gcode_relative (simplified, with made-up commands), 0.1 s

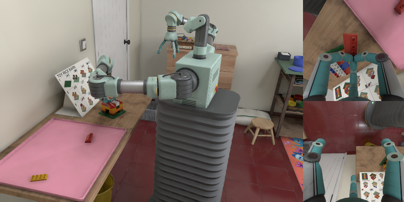R 327 -429 331, 0 0 -100, 35 94 0, 142, tips 0 -82 147, 71 41 147, -71 41 147. L 518 91 128, 0 1 -100, 7 100 1, 4, tips 0 10 132, 9 -5 132, -8 -4 132. Base. Camera -251 1230 777, 36 -83 -42, -91 -41 3

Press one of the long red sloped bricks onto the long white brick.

T2 G91 G1 X8.6 Y-17.6 Z-0.1 A0.4 B-0.1 C3.8 S0.5
